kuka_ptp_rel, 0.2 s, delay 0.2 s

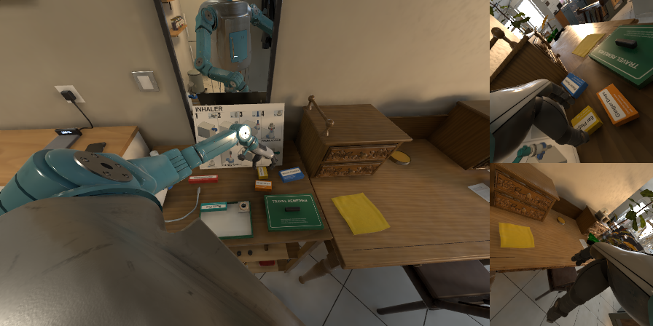R joints 27 59 -3 122 54 -91 28, 451 -370 289, 0 0 -100, 100 0 0, 96, tips 15 -12 123, 21 106 124, 4 106 125. L joints 33 38 -24 71 68 -60 -43, 536 324 57, 1 0 -100, -73 68 0, 61, tips 15 -9 125, 21 -85 126, 4 -84 126. Torso joints 377. Base. Head 42 48. Camera 105 53 632, 50 45 -74, 67 -74 0

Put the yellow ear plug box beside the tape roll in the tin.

R: PTP_REL {A1 -0.05, A2 0.02, A3 0.06, A4 0.03, A5 0.02, A6 0.01, A7 0.01}
L: PTP_REL {A1 0.00, A2 -1.15, A3 -0.15, A4 -3.00, A5 0.38, A6 1.45, A7 -2.52}
L: GRIP(50.6)
L: SET_thumb({thumb_x 0.0, thumb_y -3.4, thumb_z 0.0})
L: SET_index({index_x 0.0, index_y 2.0, index_z 0.0})
L: SET_middle({middle_x 0.0, middle_y 2.0, middle_z 0.0})
